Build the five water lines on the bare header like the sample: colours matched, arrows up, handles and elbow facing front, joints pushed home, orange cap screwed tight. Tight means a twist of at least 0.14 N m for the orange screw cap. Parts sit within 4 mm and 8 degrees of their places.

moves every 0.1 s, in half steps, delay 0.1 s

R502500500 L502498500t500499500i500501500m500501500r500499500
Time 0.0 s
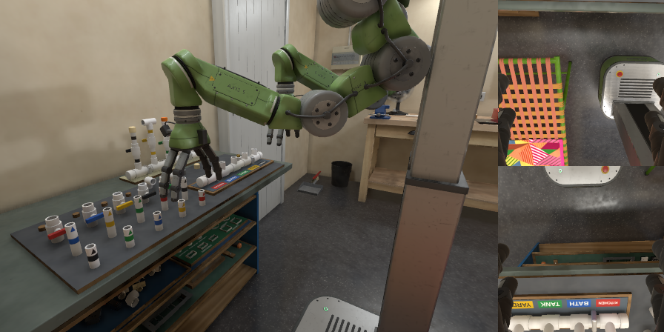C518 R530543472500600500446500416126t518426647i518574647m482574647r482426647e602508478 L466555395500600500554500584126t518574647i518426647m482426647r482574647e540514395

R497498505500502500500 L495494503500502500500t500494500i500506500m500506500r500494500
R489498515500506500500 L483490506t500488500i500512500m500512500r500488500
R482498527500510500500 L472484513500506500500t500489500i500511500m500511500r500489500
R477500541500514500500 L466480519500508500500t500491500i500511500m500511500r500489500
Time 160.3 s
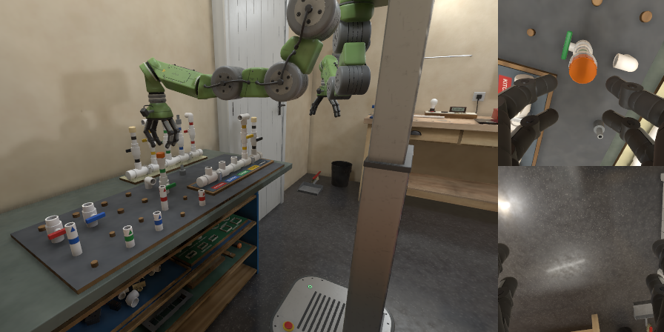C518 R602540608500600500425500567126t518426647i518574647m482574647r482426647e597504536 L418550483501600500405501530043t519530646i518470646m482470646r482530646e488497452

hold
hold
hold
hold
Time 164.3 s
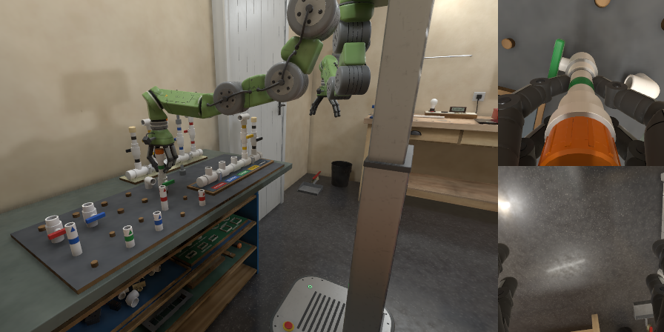C518 R602540608500600500425500567126t518426647i518574647m482574647r482426647e597504536 L417572480499600500404499529016t519516646i518484646m482494643r482508643e489508450

L479476400
L476480391
L476484389
L478482388
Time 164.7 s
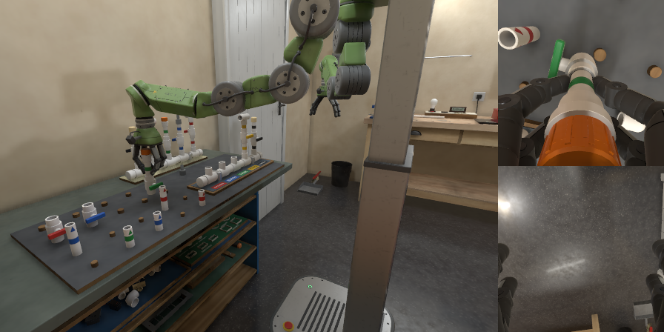C518 R602540608500600500425500567126t518426647i518574647m482574647r482426647e597504536 L412568460499600500404499529016t519516646i518484646m482494643r482508643e488508442

L486482388
L500480388
L515480391
L530482393
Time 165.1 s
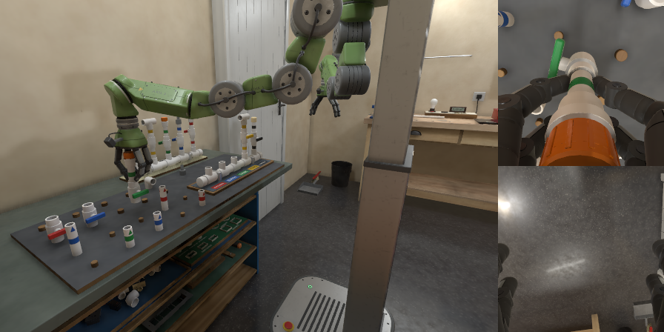C518 R602540608500600500425500567126t518426647i518574647m482574647r482426647e597504536 L410565440500600500404499529016t519516646i518484646m482494643r482508643e487507432

L542482396500502498500
L551482400
L556482403
L556484405
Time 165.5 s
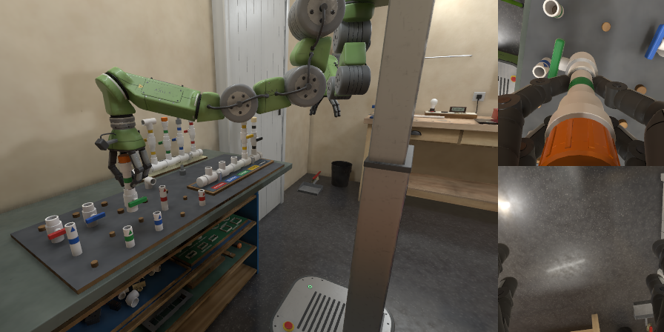C518 R602539608500600500425500567126t518426647i518574647m482574647r482426647e597504536 L419561416500600501405500530016t519516646i518484646m482494643r482508643e494510424

L553484410
L545486425
L535490444
L519494468
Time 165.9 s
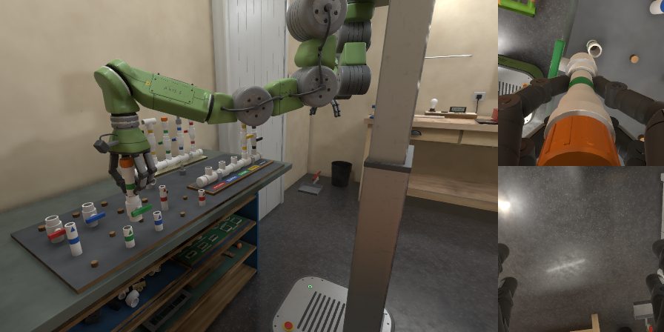C518 R602539608500600500425500567126t518426647i518574647m482574647r482426647e596504536 L429558399500600501405500530016t519516646i518484646m482494643r482508643e502511418

hold
hold
L502498500
hold
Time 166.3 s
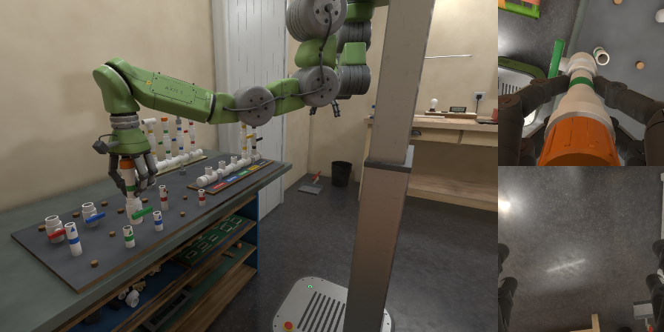C518 R602540608500600500425500567126t518426647i518574647m482574647r482426647e596504536 L430558396500600500405500530016t519516646i518484646m482494643r482508643e503511417

hold
L483500506
L462504514500500498500
L458514513
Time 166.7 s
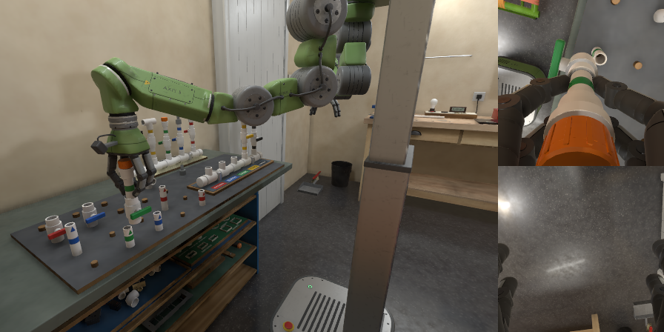C518 R602539608500600500425500567126t518426647i518574647m482574647r482426647e596504536 L429558396500600500405500530016t519516646i518484646m482494643r482508643e502511416

L468520510
L485520504
L496514501500500502500
L504512499
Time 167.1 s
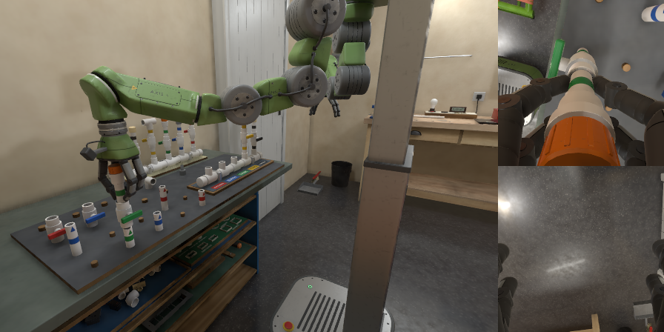C518 R602539608501600500425500567126t518426647i518574647m482574647r482426647e596504536 L422562399502600500405502530016t519516646i518484646m482494643r482508643e495510416

L504510499
L504514499
L502512500
L500506500
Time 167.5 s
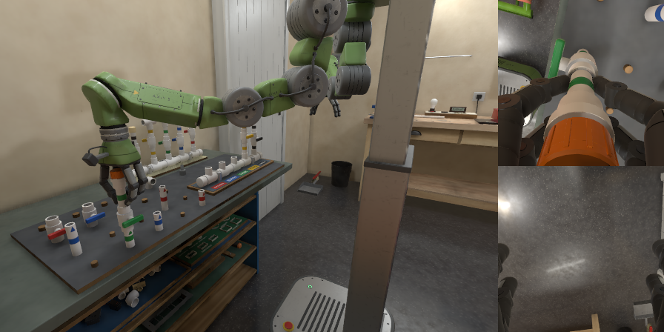C518 R602539608500600500425500567126t518426647i518574647m482574647r482426647e596504536 L422565399502600500405501530016t519516646i518484646m482494643r482508643e496511416

hold
L502498500
hold
hold
hold
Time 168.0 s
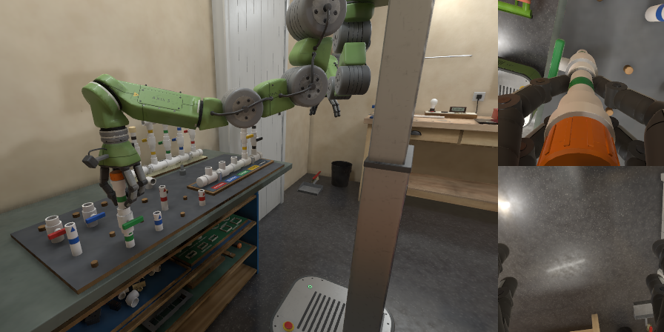C518 R602539608500600500425500567126t518426647i518574647m482574647r482426647e596504536 L422566399501600500405501530016t519516646i518484646m482494643r482508643e496512416

L502506500
L502512500
L504514499
L504512501
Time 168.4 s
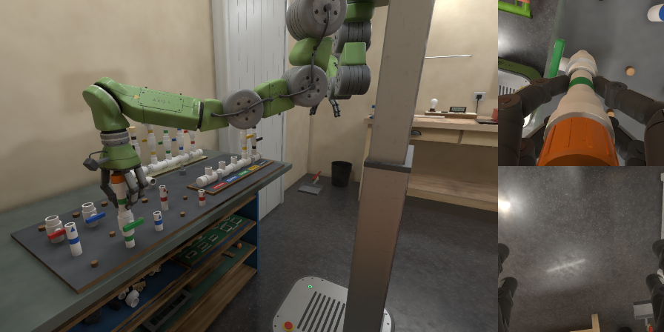C518 R602539608500600500425500567126t518426647i518574647m482574647r482426647e596504536 L422568398501600500405501530016t519516646i518484646m482494643r482508643e496513416

L506516500i500513495
L506520500
L506524500
L506528500
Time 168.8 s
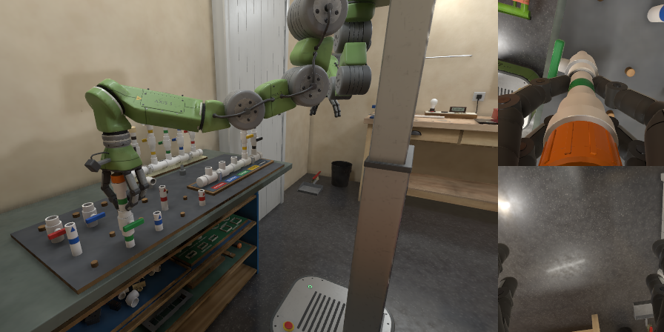C518 R603540608500600500425500567126t518426647i518574647m482574647r482426647e596504536 L422569399500600500405500530015t519516646i518485645m482494643r482508643e496513417

L506530500
L507534502
L506532500
hold
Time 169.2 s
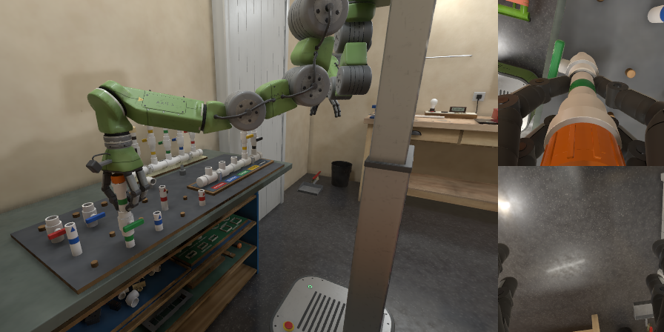C518 R603540608500600500425500567126t518426647i518574647m482574647r482426647e596504536 L422569399499600499405500530016t519516646i518485644m482494643r482508643e497514417

L506532500
hold
L506528500
L504514499
L500496498
L498484499
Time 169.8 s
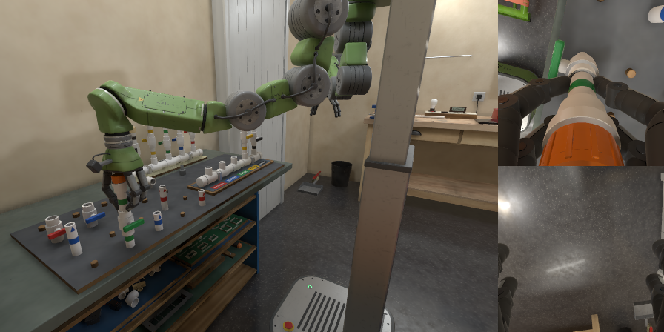C518 R603540608500600500425500567126t518426647i518574647m482574647r482426647e596504536 L423569399500600499405500530016t519516646i518484645m482494643r482508643e497514417

L500470500
L505446505
L512428515
L528432544
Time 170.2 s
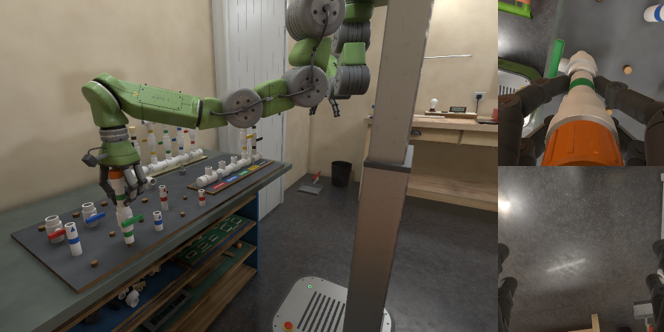C518 R602539608501600500425500567126t518426647i518574647m482574647r482426647e596504536 L422566399501600500405501530016t519516646i518484646m482494643r482508643e496511417

L542444576
L550464597
L552478604501500498500
L554488606
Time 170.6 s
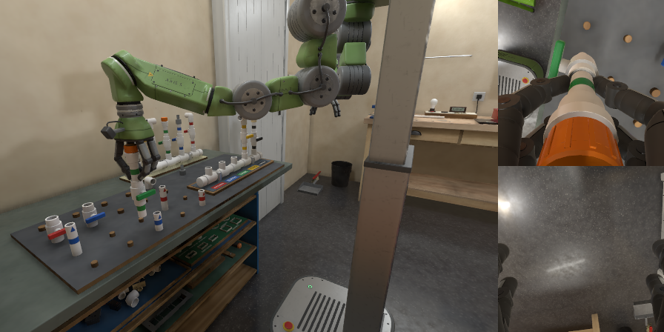C518 R602539608500600501425500567126t518426647i518574647m482574647r482426647e596504536 L429552412500600500405500530016t519516646i518484646m482494643r482508643e503508422

L556492605
L556492605
L556492605e542498526
L556492607e535502524
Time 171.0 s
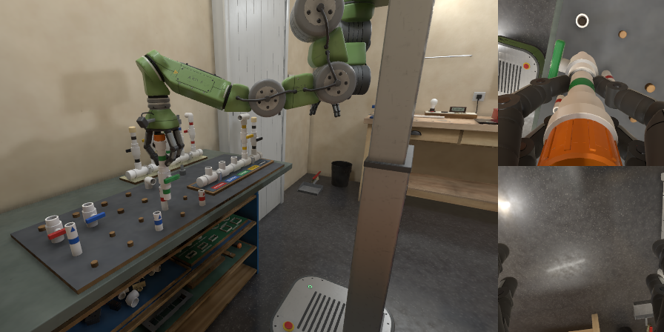C518 R602540608501600500425500567126t518426647i518574647m482574647r482426647e596504536 L440550434501600500405501530016t519516646i518484646m482494643r482508643e514507429

L556492607e529504524
L554492606e524504521
L554492606e520500522
L555492603e514498523
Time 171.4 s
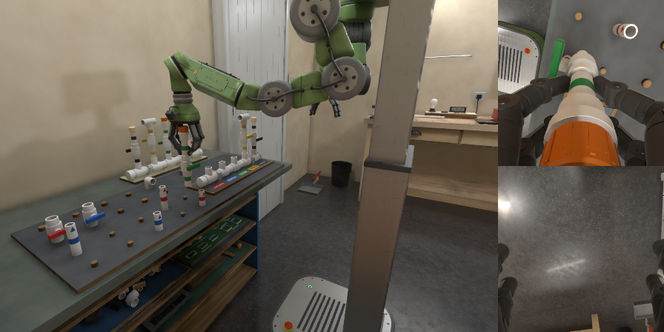C518 R602540608500600500425500567126t518426647i518574647m482574647r482426647e596504536 L451549456501600500405501530016t519516646i518484646m482494643r482508643e521508434

L556492605e510498524
L555492603e507494527
L556490605
L556492605
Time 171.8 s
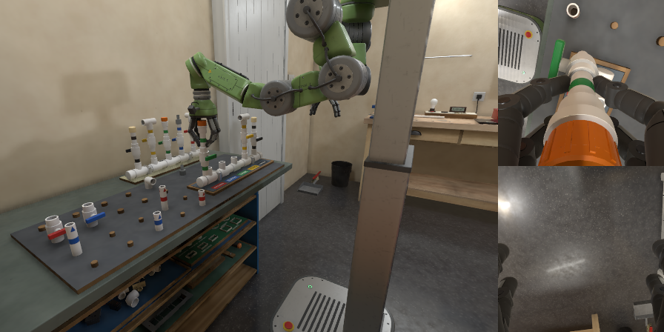C518 R602540608500600500425500567126t518426647i518574647m482574647r482426647e596504536 L462547478501600500405501530016t519516646i518484646m482494643r482508643e523507439

L553492604i500514495
L553492604
L555490603
L555490603
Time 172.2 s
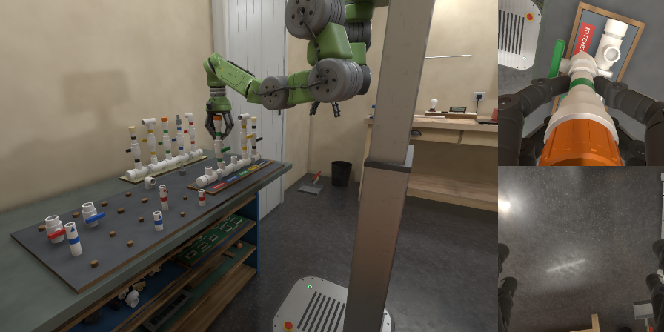C518 R602540608500600500425500567126t518426647i518574647m482574647r482426647e596504536 L472546500501600500405501530016t519516646i518485646m482494643r482508643e523504447

L555490603
L553490602
L550490597
L543492580
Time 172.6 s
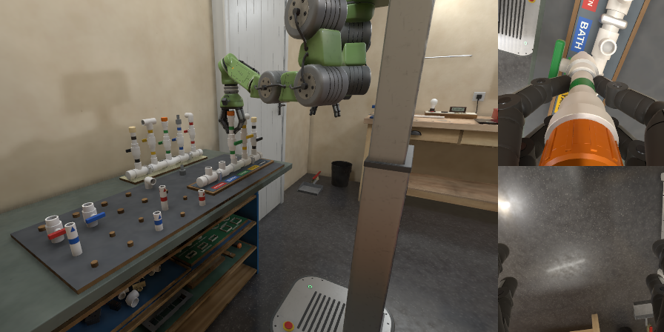C518 R602540608500600500425500567126t518426647i518574647m482574647r482426647e596504536 L482544519501600500405501530016t519516646i518485646m482494643r482508643e522500458

L534492561
L519494532
L507496511
hold
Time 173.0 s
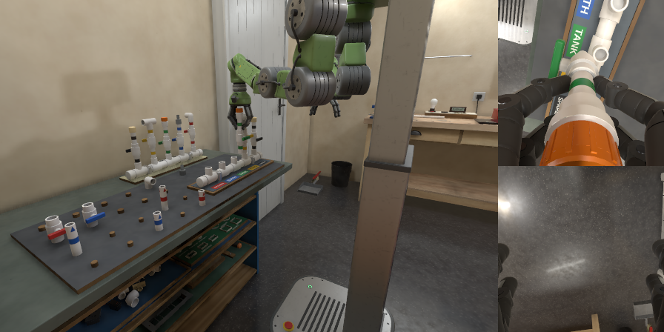C518 R602540609500600500425500567126t518426647i518574647m482574647r482426647e596504536 L490543535501600500405501530016t519516646i518485646m482494643r482508643e522497467

L501498496
hold
hold
hold
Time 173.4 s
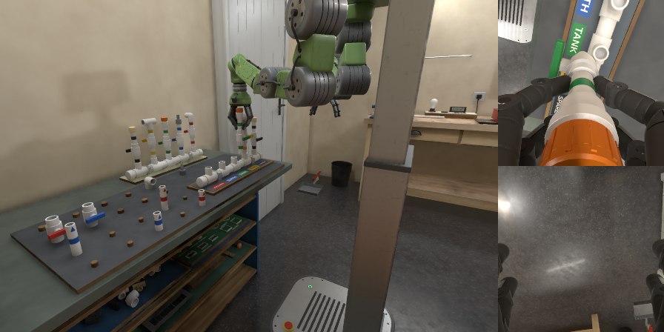C518 R602540608500600500425500567126t518426647i518574647m482574647r482426647e596504536 L490543535502600501405501530016t519516646i518485646m482494643r482508643e522498467

L480500503498500500500
L463504507
L459512510498500500500
L467520507
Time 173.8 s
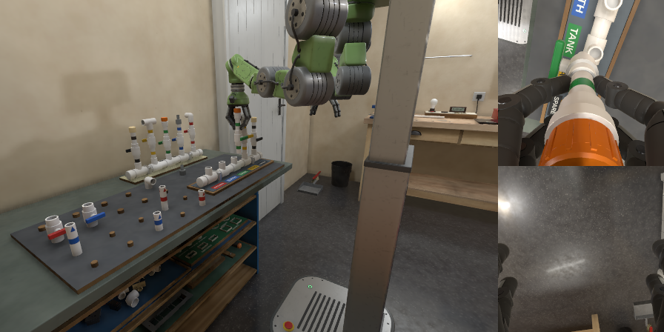C518 R603540608500600500425500567126t518426647i518574647m482574647r482426647e596504536 L487544537502600500405502530016t519516646i518485646m482494643r482508643e520497469

L482518503
L495514497
L503512497
L503514495500500502500
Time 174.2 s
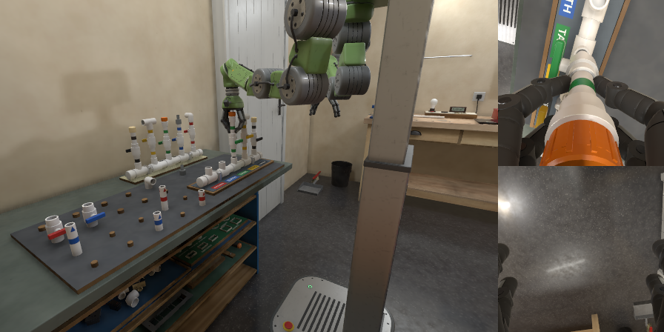C518 R602540608500600500425500567126t518426647i518574647m482574647r482426647e596504536 L482548538502600499405502530016t519516646i518485646m482494643r482508643e518498471

L501514498t500492497i500514494
L500512498
L500506498
hold
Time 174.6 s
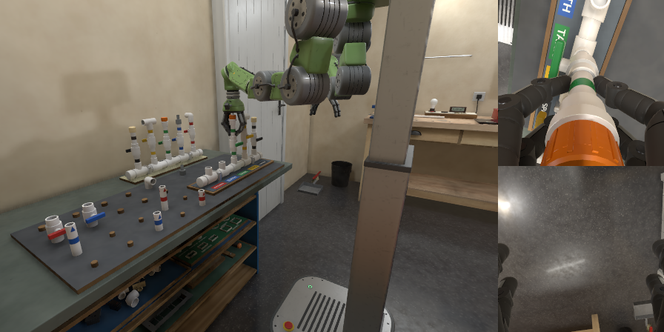C518 R602540608500600500425500567126t518426647i518574647m482574647r482426647e596504536 L482551538501600499405501530016t519517646i518485646m482494643r482508643e518500471

hold
hold
hold
hold
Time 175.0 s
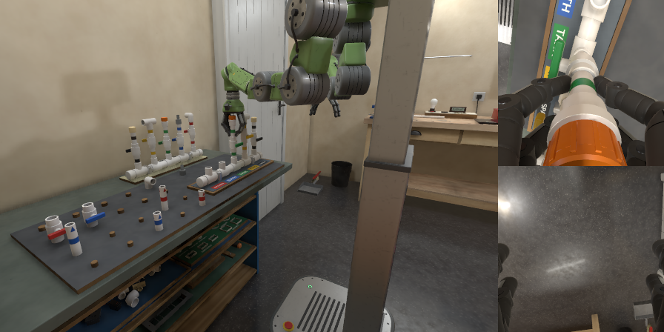C518 R602540608500600500425500567126t518426647i518574647m482574647r482426647e596504536 L482551538501600499405501530016t519517646i518485646m482494643r482508643e518501471

L501498496
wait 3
L501502496
L501506496502500500500
L499504496511500495500
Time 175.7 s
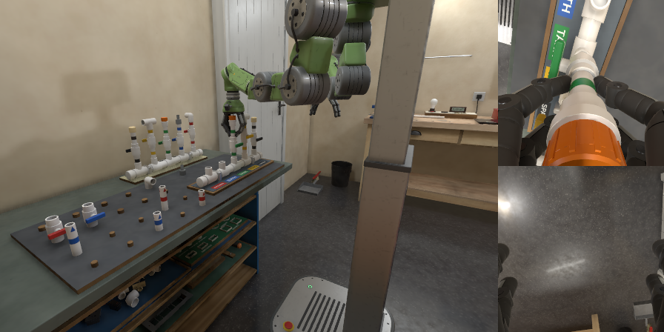C518 R602540608500600500425500567126t518426647i518574647m482574647r482426647e596504536 L482552538501600499405501530016t519517646i518485646m482494643r482508643e518501471

L499496494523500492500
L499492490531500490500
L499492490534500489500
L499494490536500489500
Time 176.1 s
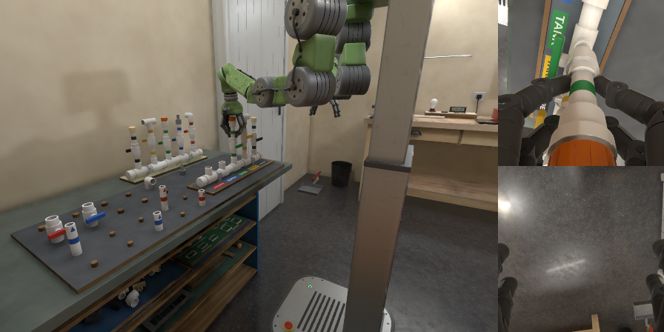C518 R602540608500600500425500567126t518426647i518574647m482574647r482426647e596504536 L482552537506599516405501530016t519517646i518485646m482494643r482508643e519505465

L498494490538498488500
L498494490538498488500
L498496492534500489500
L500500494523500492500
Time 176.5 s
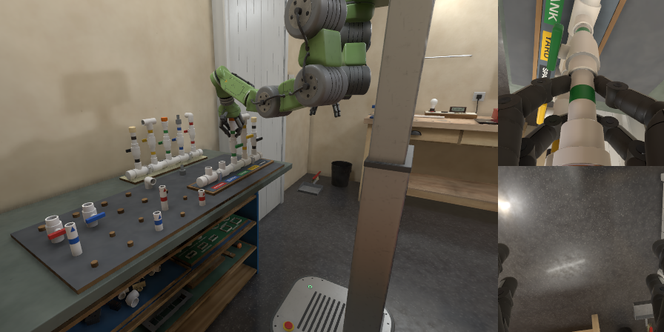C518 R602540608500600500425500567126t518426647i518574647m482574647r482426647e596504536 L482550537514590541404501530016t519517646i518485646m482494643r482508643e520511454

L501504496
L501506498
L501510498
L501514496
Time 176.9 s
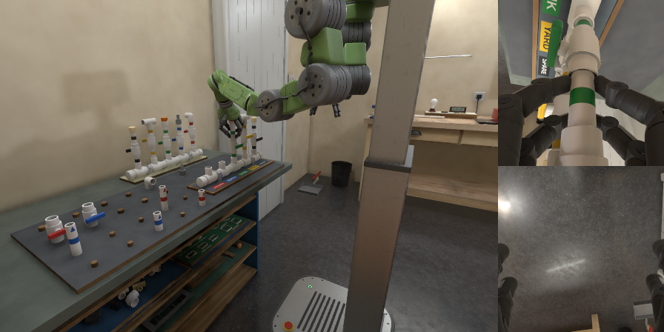C518 R602540608500600500425500567126t518426647i518574647m482574647r482426647e596504536 L482551537516587547404501530016t519517646i518485646m482494643r482508643e521514450

L501518496
L501520496
L501524496
L501528496
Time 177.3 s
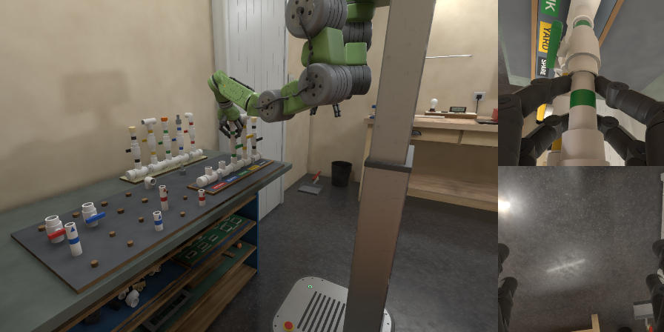C518 R603540608500600500425500567126t518426647i518574647m482574647r482426647e596504536 L482552537516587548404501530016t518517646i518485645m482494643r482508643e521514450

L499530496t500491497i500512497
hold
L501530496t500493498i500510498m500499500r500500501
Lt501495499i500508499m500497501r500503501
hold
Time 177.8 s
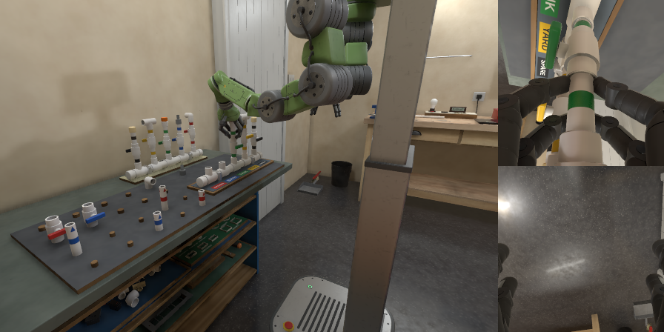C518 R603540608500600501425500567126t518426647i518574647m482574647r482426647e596504536 L482552537515586548404500529016t518516645i518484645m482494643r482508643e521515450

hold
hold
L502528493
hold
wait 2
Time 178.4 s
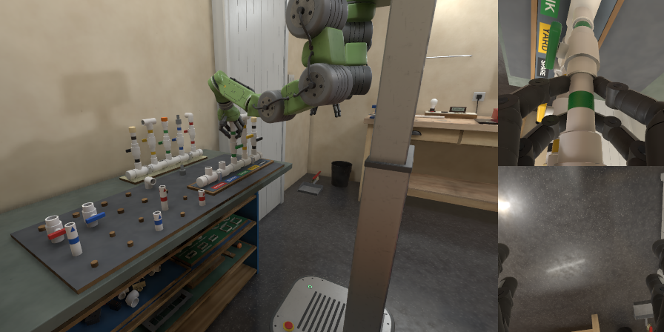C518 R603540608500600500425500567126t518426647i518574647m482574647r482426647e596504536 L482552537515586548404500529016t518516646i518484645m482491644r482510644e522515450

L503530495t500497499i500504499
Lt500501500i500501500
Li500499500m500499500r500501500
Lt501501500i500499500m500498500r500502500
Lt501502501i500498501m500497500r500503500
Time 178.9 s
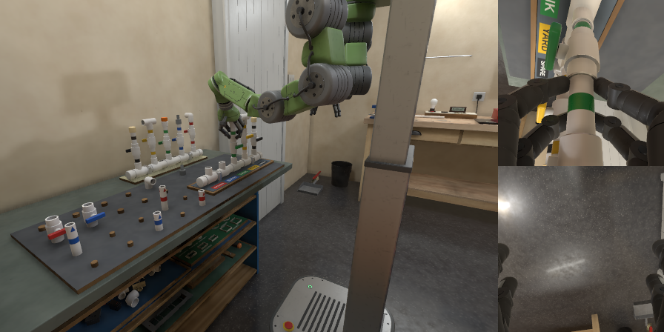C518 R603540608500600500425500567126t518426647i518574647m482574647r482426647e596504536 L482552537515586548404500529019t517517645i518483644m482491644r482511644e522515450

Lt501503501i500497501m500496500r500504500
Lt501511502i500489503m500487502r500512502
Lt501517501i500482503m500482502r500517502
Lt500515500i500488501m500484502
